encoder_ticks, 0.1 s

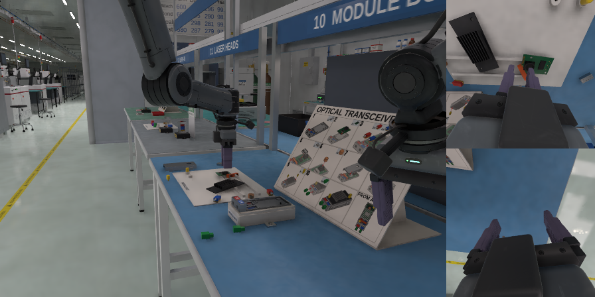R joints -28 35 -6 130 -64 -70 89, 258 -260 146, 26 -3 -97, 3 -100 4, 94. L joints 14 2 23 71 31 -84 98, 453 441 54, 0 -1 -100, 46 89 -1, 28. Torso joints 610. Base. Camera -209 -427 341, 58 78 -21, 80 -60 0
1729,2442,1978,3526,1325,1256,3057,94,2208,2075,2312,2856,2406,1090,3168,28,610,0,0,2048

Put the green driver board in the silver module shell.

1729,2442,1978,3526,1325,1256,3058,94,2152,2052,2235,2942,2466,1060,3195,28,610,0,0,2048
